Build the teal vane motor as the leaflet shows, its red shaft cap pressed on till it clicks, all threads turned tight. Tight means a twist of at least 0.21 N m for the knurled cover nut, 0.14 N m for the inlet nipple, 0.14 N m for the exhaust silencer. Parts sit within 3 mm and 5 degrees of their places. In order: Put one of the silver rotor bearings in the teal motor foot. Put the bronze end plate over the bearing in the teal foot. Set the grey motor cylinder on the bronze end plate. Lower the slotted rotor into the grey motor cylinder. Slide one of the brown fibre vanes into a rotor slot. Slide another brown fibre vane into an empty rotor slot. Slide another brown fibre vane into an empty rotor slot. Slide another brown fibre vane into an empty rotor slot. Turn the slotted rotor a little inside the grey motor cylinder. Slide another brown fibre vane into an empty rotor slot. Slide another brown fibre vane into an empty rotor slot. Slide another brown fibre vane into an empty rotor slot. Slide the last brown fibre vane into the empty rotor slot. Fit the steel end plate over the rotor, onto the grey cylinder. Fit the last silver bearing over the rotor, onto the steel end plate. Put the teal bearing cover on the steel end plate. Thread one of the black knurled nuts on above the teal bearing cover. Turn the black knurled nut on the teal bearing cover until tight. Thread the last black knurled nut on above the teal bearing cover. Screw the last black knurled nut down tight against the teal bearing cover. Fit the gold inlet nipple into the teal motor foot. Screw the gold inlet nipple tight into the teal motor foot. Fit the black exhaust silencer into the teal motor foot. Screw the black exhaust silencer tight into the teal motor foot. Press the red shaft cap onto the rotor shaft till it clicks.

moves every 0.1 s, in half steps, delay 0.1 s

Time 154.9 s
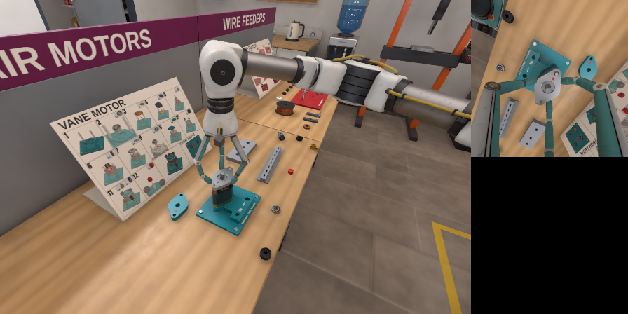C538 R496603364500600501412500548058t500462699i530516699m470516699e581542388

R501520496
hold
hold
hold
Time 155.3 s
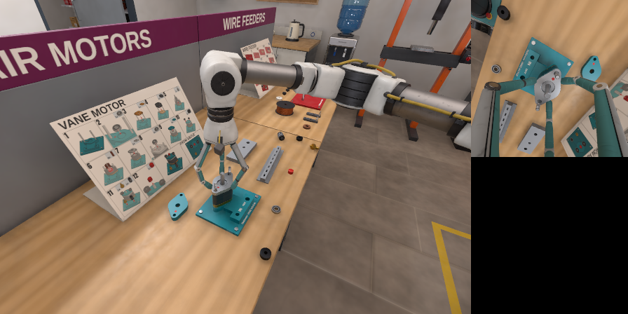C538 R496607364500600501412500548058t500462699i530516699m470516699e581544388

R501498498t500509498i496493498m504493498
Rt500503500i499498500m501498500
Rt500499500i501500500m499500500
R501498496t500499500i501501500m499501500
Rt500499500i502501500m498501500
Rt500498500i502501500m498501500
Rt500495500i506503500m494503500
Rt500496500i505504500
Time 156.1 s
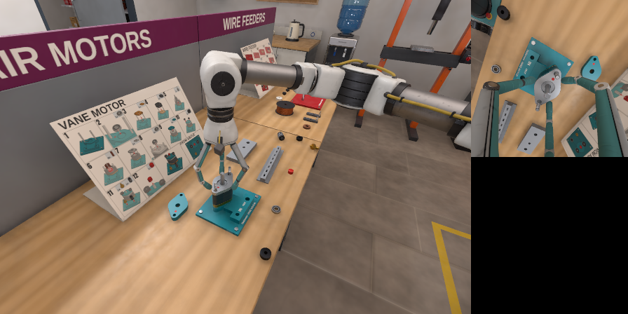C538 R496607364500600501412500548064t500459699i532517699m468518699e581544388

Rt500499500m496503500
Rt500501500
R501492498
R501466498
R501436496t500503500i498499500m502499500
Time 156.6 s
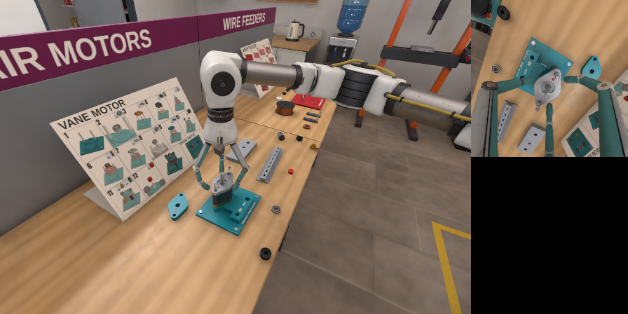C538 R496607364500600501412500548073t500457699i537521699m463521699e581544388

R504418495t500508500i493496500m507496500
R515418495t500512500i490494500m510494500
R553442490t500512500i490494500m510494500
R596468483t500502500i498499500m502499500
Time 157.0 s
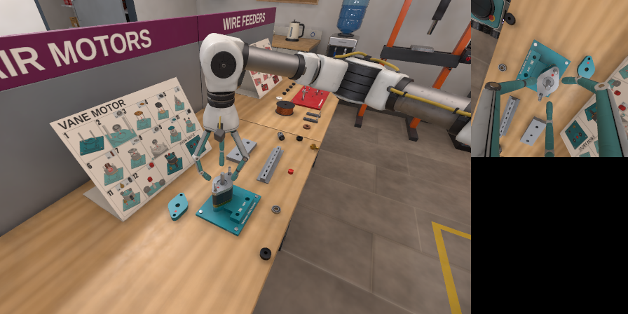C538 R497597364500600501412499548058t500465699i530517699m469518699e581540388

R635502477t500508498i489494498m510494498
R654530473t500503500i497499500m503498500
R654560473498500499500t500505499i494497499m506497499
R645580474t500512497i486492496m514492496
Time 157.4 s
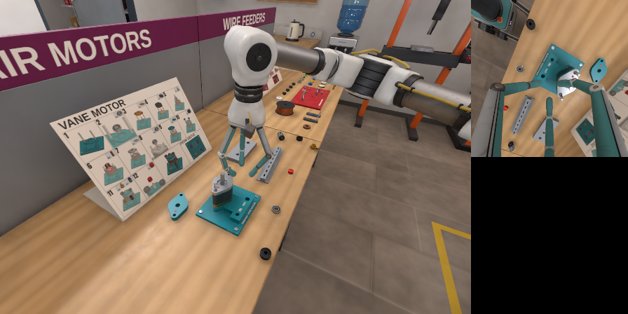C538 R513595361499600502412498548037t500474698i520512698m479512698e593540395

R622596478t500501500i499499500m501499500
R593600482t500495502i506504502m494503502
R559594486i510506503e554532514
R531580491
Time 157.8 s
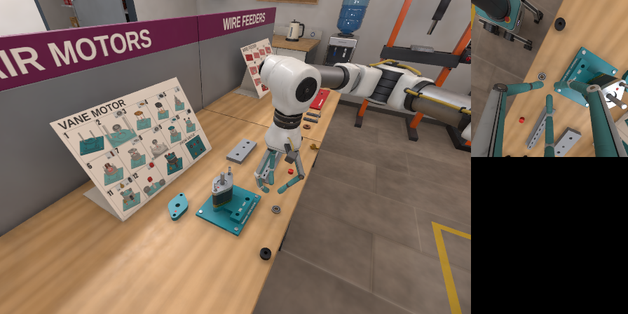C538 R534608358499600501412499548032t500476698i518511698m481511698e610547402

R513554494
hold
hold
hold
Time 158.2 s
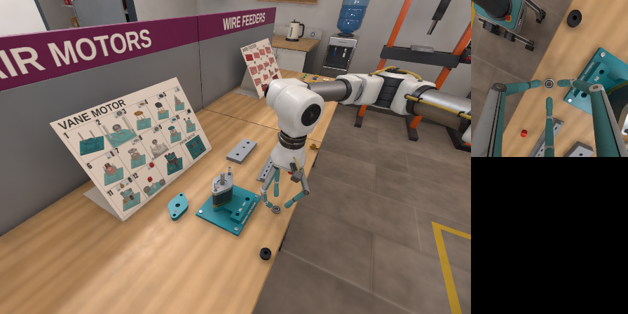C538 R538619357500600501412500548040t500473699i522513699m477513699e613550403

hold
R503510499
R503520499
R503530497
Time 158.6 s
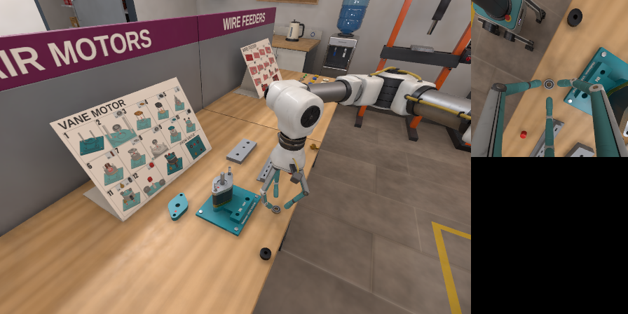C538 R538620357500600500412500548040t500473699i522513699m477513699e613550403

R503532497
R501530496
R501524498t500502500i498499500m502499500
R501516498t500505500i496498500m504498500
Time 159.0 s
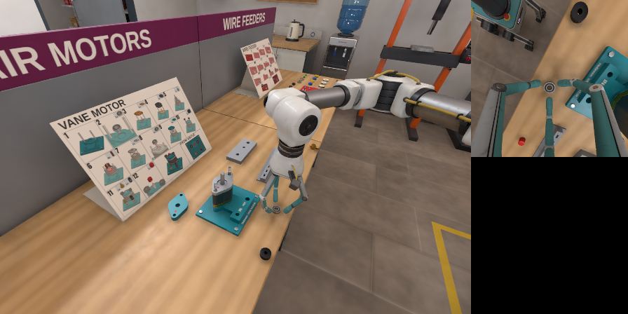C538 R538625357500600500412500548040t500473699i522513699m477513699e614552403

Ri496498500
Rt500505500i496498500m504498500
Rt500504500i497498500m503498500
Rt500504500i497498500m503498500
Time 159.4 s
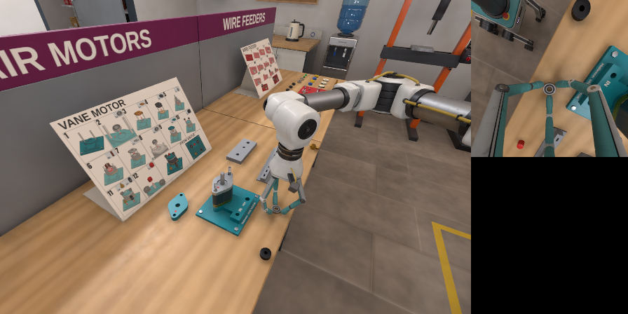C538 R538627357500600500412500548029t500480699i518511699m482510699e614553403

Rt500503499i496497499m504498499
Rt500509497i488493496m512494496
Rt500515495i481489493m519489493
Rt500515495i480489492m519489492
hold
